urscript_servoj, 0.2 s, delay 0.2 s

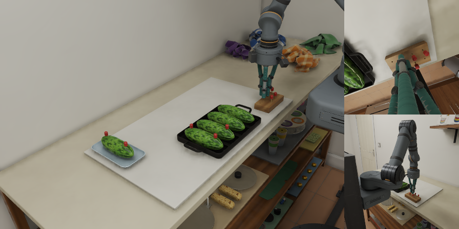R joints 68 -89 30 127 -7 27 -8, 395 -42 65, 0 0 -100, 37 -93 0, 11. Torso joints 811. Base. Camera -146 1034 671, 61 -61 -51, -73 -68 -6
servoj([1.1946, -1.5550, 0.5170, 2.2173, -0.1270, 0.4752, -0.1361])
rq_move(234)
set_torso([0.811])
set_base([0.000, 0.000, 0.0000])

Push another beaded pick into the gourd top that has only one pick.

servoj([1.1903, -1.5508, 0.4977, 2.2185, -0.1323, 0.4959, -0.1416])
rq_move(240)
set_base([0.000, 0.000, -0.0001])
